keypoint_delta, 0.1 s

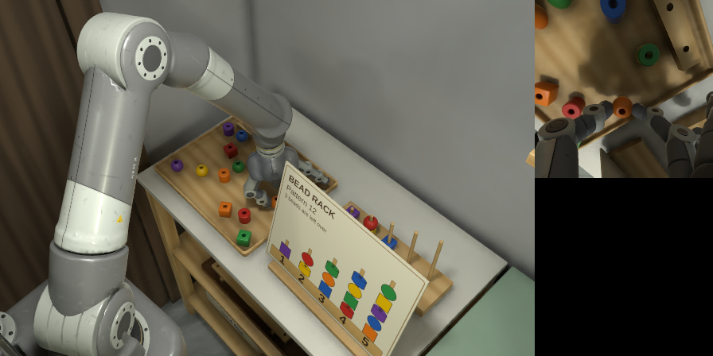R -25 1061 820, 5 100 1, 99 -5 10, 24, tips 0 -27 175, 30 117 163, 0 21 177, -30 115 165. Base. Camera 1116, -4 77 64, 100 5 0

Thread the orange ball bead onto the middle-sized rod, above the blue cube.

R501461500514498502485500499t500509498i500492506m500488495r500492505 B500500500
